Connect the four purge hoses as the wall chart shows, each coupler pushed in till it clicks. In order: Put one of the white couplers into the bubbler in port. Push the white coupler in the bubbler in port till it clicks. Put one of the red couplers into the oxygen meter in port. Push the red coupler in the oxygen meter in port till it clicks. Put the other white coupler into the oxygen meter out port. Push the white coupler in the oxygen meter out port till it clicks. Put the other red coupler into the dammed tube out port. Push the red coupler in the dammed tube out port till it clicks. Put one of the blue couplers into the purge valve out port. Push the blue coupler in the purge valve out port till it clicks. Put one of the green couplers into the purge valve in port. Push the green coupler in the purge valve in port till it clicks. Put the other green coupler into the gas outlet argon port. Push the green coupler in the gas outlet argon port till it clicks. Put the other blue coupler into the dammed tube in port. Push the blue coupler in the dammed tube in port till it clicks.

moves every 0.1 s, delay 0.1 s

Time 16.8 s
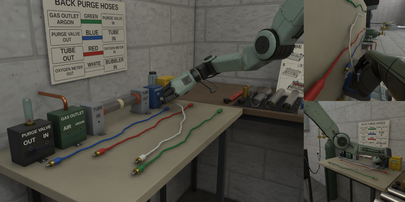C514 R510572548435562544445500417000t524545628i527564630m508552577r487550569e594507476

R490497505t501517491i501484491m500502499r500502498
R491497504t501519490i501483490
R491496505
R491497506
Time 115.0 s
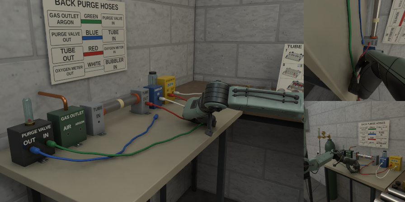C514 R544580494549562562422499563005t522539629i524574631m508552590r486548579e625539421

Rt500502500i500495500
hold
Rt501500499i501497499
Rt501506497i502492496m500500497r500501498
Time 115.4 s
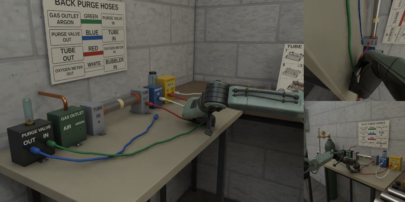C514 R544580494549562562422499563003t522540629i524572631m508552590r486548579e625539421

Rt502511494i503487493m500499496r500500496
Rt501512494i502487493
R501500500m500500496r500500497
R501498500i502487494m500500496r500500497
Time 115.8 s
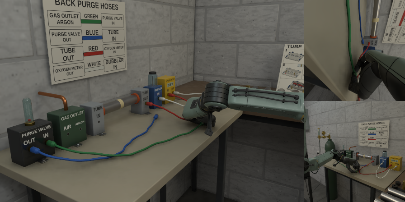C514 R544580494549562562422499563001t522540628i524570630m508551585r486548575e625539421

R499492500500499499500t501511496i502489495m500500496r500500497
R496484499500498500500t501507497i502492497m500500496r500501497
R492474497500496500500t501506498i501493497m500500496r500501497
R488464494500493500500m500500496r500501497
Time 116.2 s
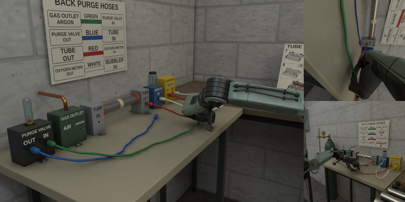C514 R543575493548562563421499561001t522540628i525570631m508552580r486549572e625539421

R483458493500491500500m500501497r500501497
R480455492500489500500t501507497
R477455490500488500500t501509496i502491496m500502499r500501498
R475456489500487500500t501510496i502490495m500502499r500502499
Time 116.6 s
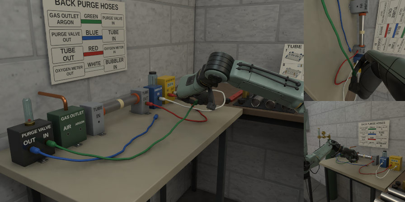C514 R535556490537562569412499548002t522540629i524570631m508553577r486550569e624539421

R474458489500487500500t501511495i502489494m500501499
R472459487499486500500t501513494i502488493
R470463485499485500500t502514494i503487493
R467466484500484500500
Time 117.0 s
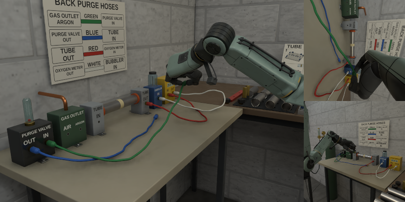C514 R521536484520562576403500526002t522540629i525569631m508554576r486552568e613539423

R465470484500483500500
R464476482500482500500i501486492
R464482481500482500500
R464488481499482501500
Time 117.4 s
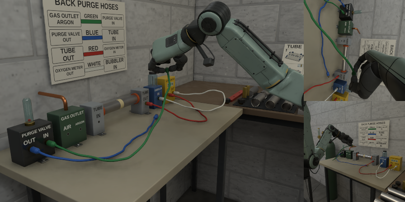C514 R506526477502561579400500502002t522541629i527569631m508554576r486552568e605538424

R465495481499482501500
R465501481499482500500
R465508481499482500500
R465514481499481501500
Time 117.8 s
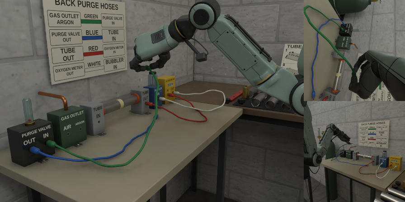C514 R490524468481562576403501476002t522541629i527569631m508554576r486552568e597537425

R466519481499481501500
R467524481499482501500
R469530482499482500500
R470536482499482500500
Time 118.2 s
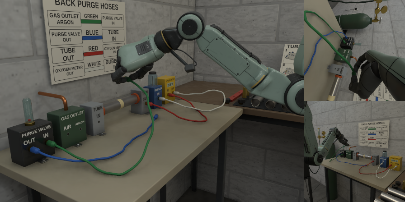C514 R472534458459562567415501448002t522541629i527569631m508554576r486552568e594536427

R472539483499482501500
R474542485499483501500
R477544486499483500500t503513494
R479546487499484500500
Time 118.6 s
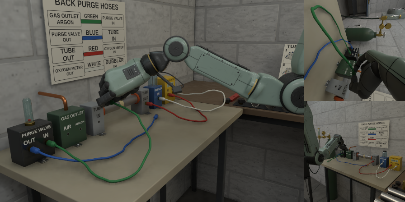C514 R461549451445562556429500430002t522541629i527569631m508554576r486552568e592536427

R480544490499486500500
R481539495499489500500
R482530501499492500500
R484519506
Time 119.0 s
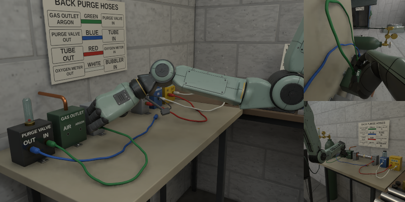C514 R451566447436562545443500418002t522541629i527569631m508554576r486552568e587535429

R488509507499498500500
R493504505
R497502503t504511495i500488493
Rt503507496i499492495r500500499
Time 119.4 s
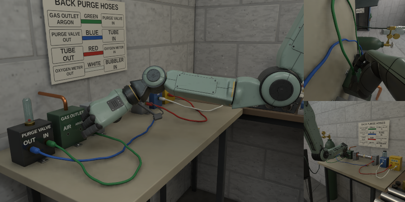C514 R446570450434562542446500416002t523541629i527569631m508554576r486552568e581532432

Rt503506497i499493496
hold
Ri500494497
Rt501507497i501494497
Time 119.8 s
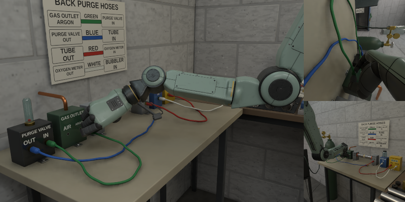C514 R446570450434562542446500416003t524540629i524569631m508554576r486552567e581532432

R499500501
R496501503
R494501504500500499500
R494500504
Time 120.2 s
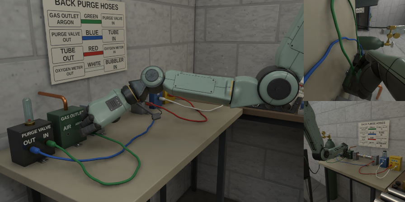C514 R444570451434563542446500416003t524540629i524569631m508554576r486552567e579532433

R495500504
R496500503
R497499502
Rt500508497
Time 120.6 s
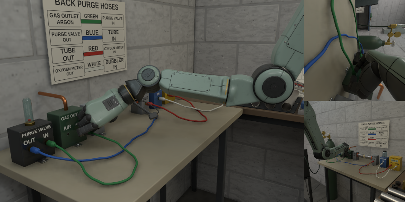C514 R443570452435563542446500416003t525540629i524569631m508554576r486552567e577531433

Rt500509496i502492496
Rt500510496i502491496
Rt500512495i502490495
R498501502t500514494i502488494
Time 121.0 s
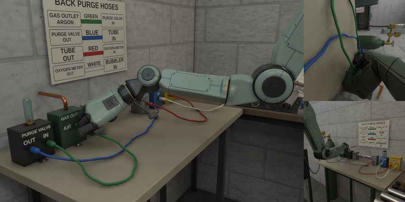C514 R443570452435563542446500416003t525540629i525569631m508554576r486552567e577531433

R497501502i502487493
R496500503
hold
hold
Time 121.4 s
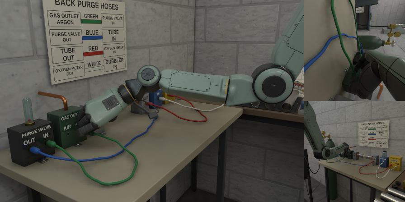C514 R443570452435563542446500416002t524540629i525569630m508554576r486552567e577531433

R499501501
R501500500
R502500499
R503498499
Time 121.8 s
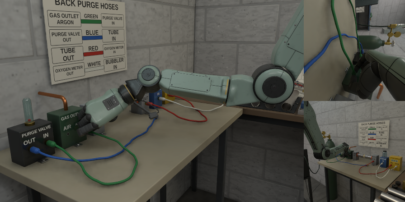C514 R443570452435563542446500416002t523540629i525569631m508554576r486552567e577531433

R501498500t501510495i501491495
R498499501t500506497i500494497
R496500502
R496500503
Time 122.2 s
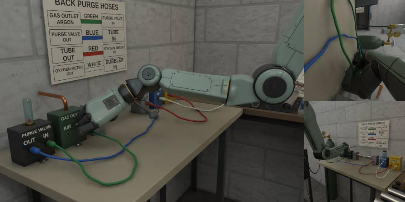C514 R443570452435563542446500416003t523540629i524569631m508554576r486552567e577531433

Rt501507497
Rt501508497i501493497
Rt501509496i502491496
Rt501511495i502490495
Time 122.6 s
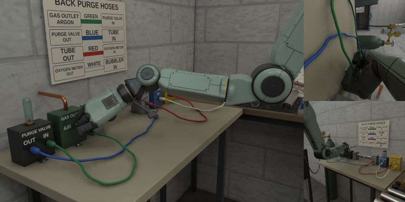C514 R442570452435563542446500416002t523540629i524569631m508554576r486552567e576530434

Rt501513494i502488494
R498500502t501514493i502487493
R497500503
R496500503500501500500
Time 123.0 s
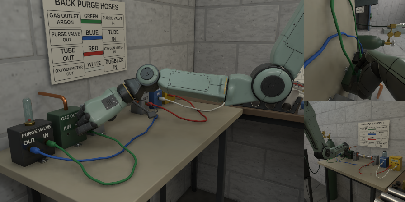C514 R442570452435563542446500416002t523540629i524569631m508554576r486552567e576530434

R495500504
R496500503
hold
hold
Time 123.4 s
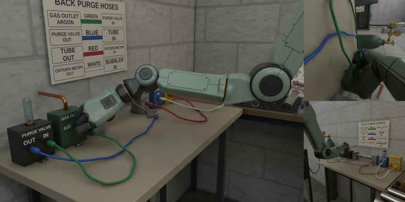C514 R441570453435563542445500416002t523540629i524569631m508554576r486552567e575530434

hold
Rt500507497i501493497
R499500501t499500500i500499500
R501500500t500499500i500501500
R504501498t500499500
R508503495500500501500t501499500i500501500
R511504493i500501500
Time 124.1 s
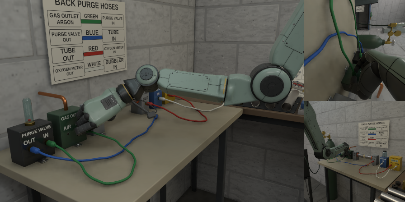C514 R442570453435563543445500416005t522539629i524571631m508554576r486552567e576530434

R510504493501501501500t500498500i499502500
R507502495t500499500i500503500m500499504r500498504
R504503497t499500500m500499507r500497507
Rt499501500m500500507r500497509
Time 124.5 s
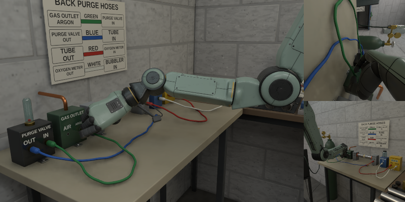C514 R446572450435562544445500417007t523537629i524573631m508554577r486551568e581532432

Rm500500507r500499507
Rt500501500m500500506r500500505
Rt500502500i500498500m500499506r500500504
Rt500505500i500494500
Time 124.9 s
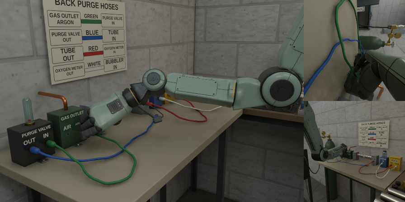C514 R446572450434562544445500417006t522538629i524574631m508553587r486549578e581533431

hold
Rt500504500i501494500
Rt500503500i501494500
Rt500503500i501494500
